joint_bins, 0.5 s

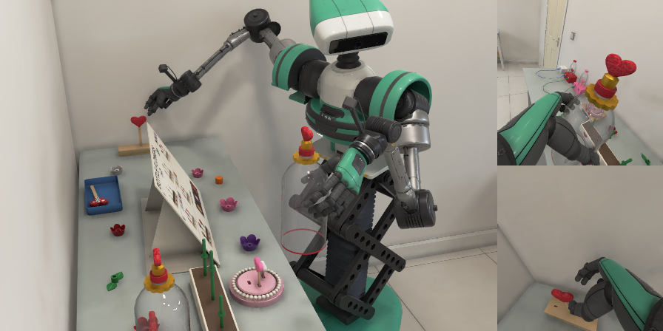R joints 46 120 -66 117 38 -60 163, 351 -680 167, 61 -30 -74, -42 -91 2, 38, tips 15 20 124, 24 72 126, 6 74 125, -10 41 66, -21 39 60. L joints 35 31 17 120 33 -90 70, 559 347 322, 60 -53 -59, -66 -75 0, 96, tips 17 8 124, 22 -106 123, 3 -102 123, -14 -99 122, -28 -110 98. Torso joints 238. Base. Camera 1321 1070 896, -57 -69 -44, -77 64 0

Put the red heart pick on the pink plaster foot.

122 102 131 108 117 121 128 58 128 133 128 128 120 128 128 122 129 128 128 128 128 128 128 128 128 128 128 128 128 128 219 128 128 128 128 128 128 128 128 128 128 128 128 128 128 128 128 128 128 128
